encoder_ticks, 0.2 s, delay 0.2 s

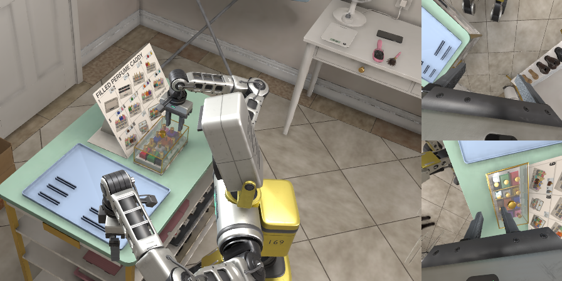R joints 78 114 -64 123 -77 100 -51, 229 -468 969, 0 0 -100, 88 -47 0, 40. L joints 134 36 -103 100 -53 98 -118, 380 136 1107, 0 0 -100, 0 100 0, 110. Torso joints 339. Base. Camera 297 901 2207, -11 -72 -69, -99 4 12
2936,3349,1323,3445,1167,3188,1467,40,3577,2454,872,3183,1447,3158,710,110,339,0,0,2048

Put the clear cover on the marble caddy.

done
